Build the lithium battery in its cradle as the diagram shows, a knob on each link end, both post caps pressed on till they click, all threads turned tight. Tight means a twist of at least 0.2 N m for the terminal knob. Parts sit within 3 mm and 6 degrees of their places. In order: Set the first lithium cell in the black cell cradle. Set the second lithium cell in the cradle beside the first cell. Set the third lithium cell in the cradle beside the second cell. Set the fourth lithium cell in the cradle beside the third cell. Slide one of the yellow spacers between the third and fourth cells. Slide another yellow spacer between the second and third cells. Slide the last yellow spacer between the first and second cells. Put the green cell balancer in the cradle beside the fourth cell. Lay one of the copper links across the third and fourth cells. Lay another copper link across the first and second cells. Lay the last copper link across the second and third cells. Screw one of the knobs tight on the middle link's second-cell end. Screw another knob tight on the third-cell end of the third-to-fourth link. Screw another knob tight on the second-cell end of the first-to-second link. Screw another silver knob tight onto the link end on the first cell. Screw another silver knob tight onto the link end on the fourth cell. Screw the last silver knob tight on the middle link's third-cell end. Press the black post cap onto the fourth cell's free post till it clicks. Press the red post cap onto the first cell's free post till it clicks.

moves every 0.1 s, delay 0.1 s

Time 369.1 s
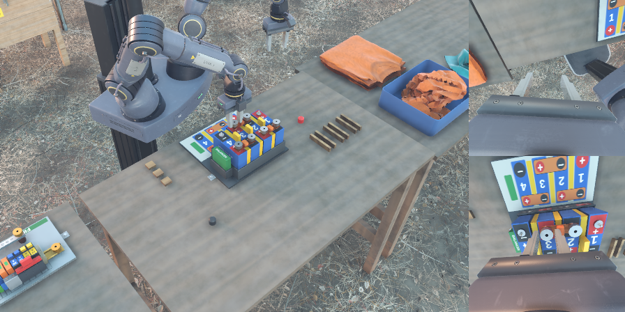C546 R500767550500600500572500570032e440664524 L541751643500600500407500464058e483655679

R499500500500453500500
R499500500500466500500
R498500500500481500500
R499499501
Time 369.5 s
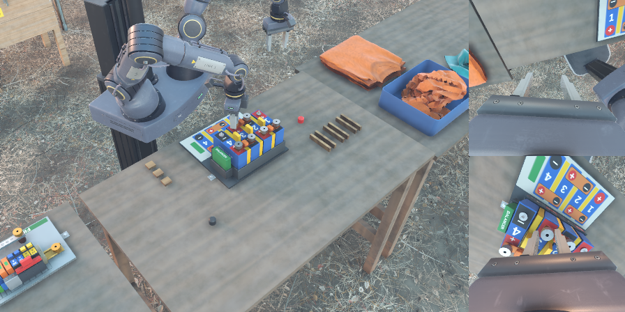C546 R500767550500600500519500598032e440668520 L541751643500600500407500464058e483655679

hold
R499499500500500499468
hold
hold
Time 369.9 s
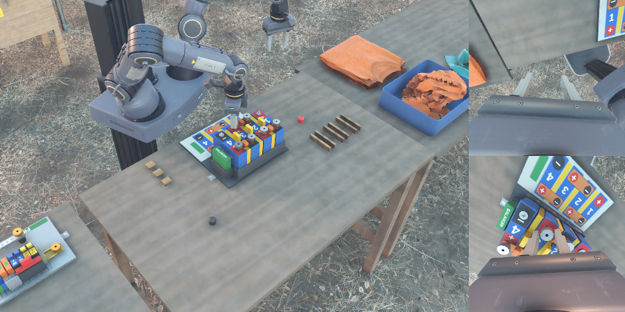C546 R500767550500600500516500599032e440668519 L541751643500600500407500464058e483655679

hold
hold
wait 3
R499500500500524500500
R499500500500547500500
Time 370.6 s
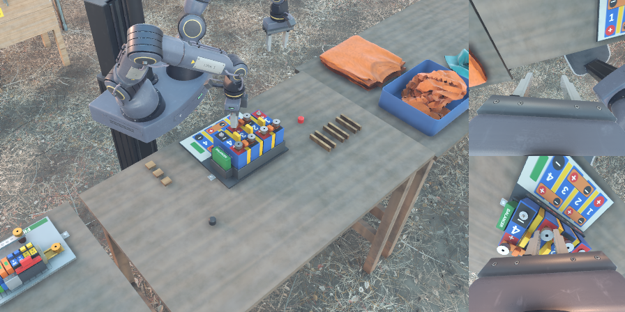C546 R500767550501600500516500599026e440668519 L541751643500600500407500464058e483655679

R499500500500558500500
R499500500500558501500
R499500500500558500500
R499499500500558500500
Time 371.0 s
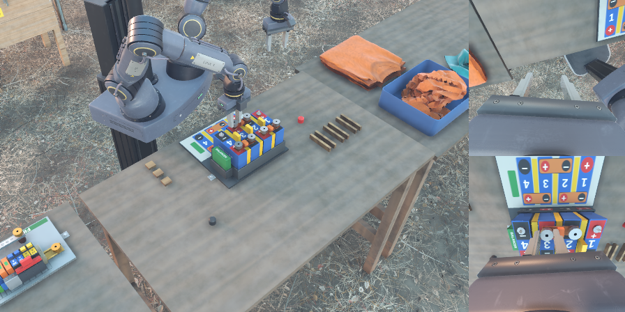C546 R500767550500600500579500562026e440664525 L541751643500600500407500464058e483655679

R499499500500557500500
R499499500501558500500
R499499500501558500500
R499499500500558500500
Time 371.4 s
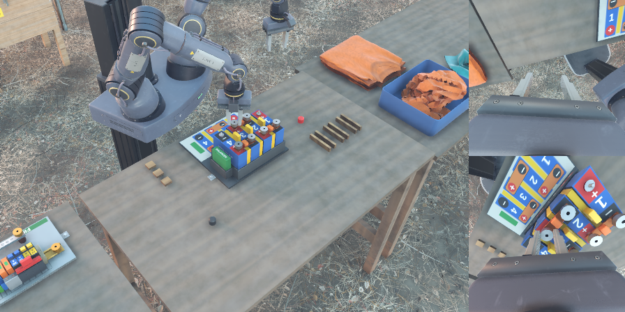C546 R500767550500600500599500483026e440661530 L541751643500600500407500464058e483655679

R499499500500558500500
R499499500500559500500
R499499500500557500500
R499499500500557500500
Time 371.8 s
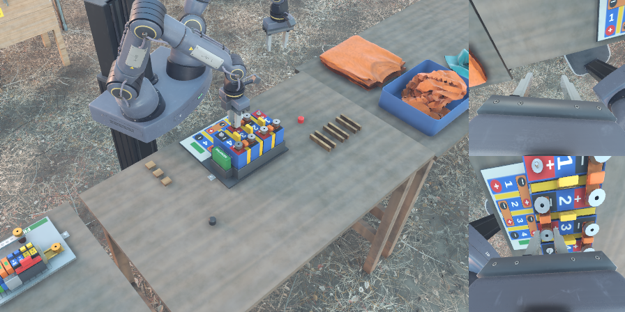C546 R500767550501600500543500410026e441658538 L541751643500600500407500464058e483655679

R499499500501557500500
R499499499501557500500
R499499499501558500500
R499499499501559500500
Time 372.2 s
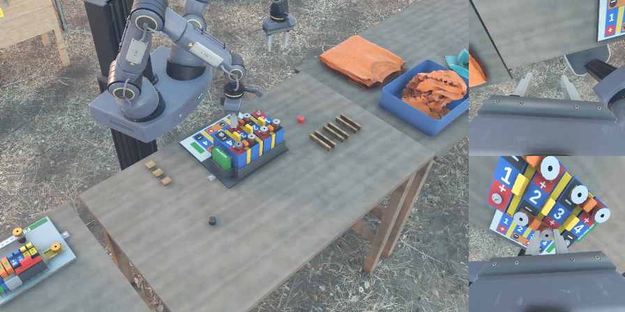C546 R500767550500600500473500404026e441657543 L541751643500600500407500464058e483655679

R499499499500557500500
R499499499500558500500
R499499499500558500500
R499499499500557500500
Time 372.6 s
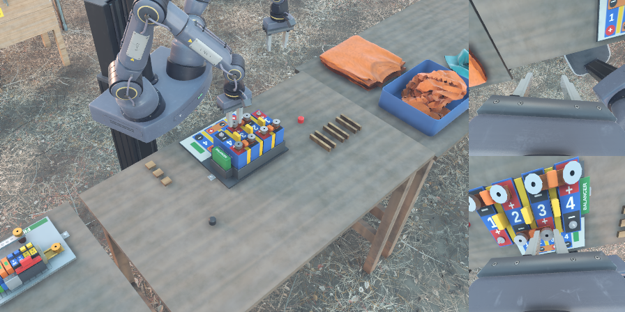C546 R500767550500600500410500456026e442655551 L541751643500600500407500464058e483655679

R499499499500558500500
R499499499500556500500
R499499499500546500500
R499499499500533500510
